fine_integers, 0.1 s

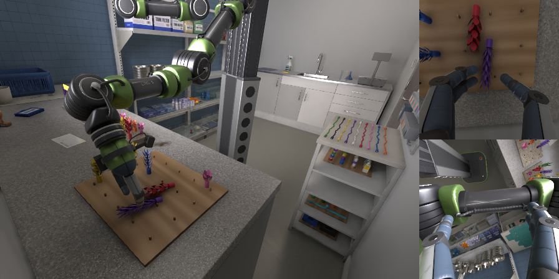R 258 -221 1550, 0 0 -100, 100 0 0, 126, tips 0 -75 146, 12 74 147, -12 74 147. L 555 625 988, -17 -5 -98, -28 96 0, 39, tips 0 28 145, 12 -27 147, -12 -27 147. Base. Camera 558 1020 1324, -40 -80 -45, -91 41 6
25789,-22088,155005,-22212,-22211,40,12610,0,-7484,14559,1152,7362,14675,-1151,7362,14675,55469,62516,98758,4178,-29372,391,3875,0,2846,14540,1151,-2743,14674,-1152,-2735,14684,0,0,0

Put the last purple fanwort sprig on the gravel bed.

25791,-22098,155002,-22212,-22207,19,12610,0,-7483,14560,1152,7360,14675,-1151,7360,14675,55295,62377,98500,4177,-29370,394,3880,0,2852,14536,1152,-2754,14668,-1152,-2746,14678,-1,-6,-1
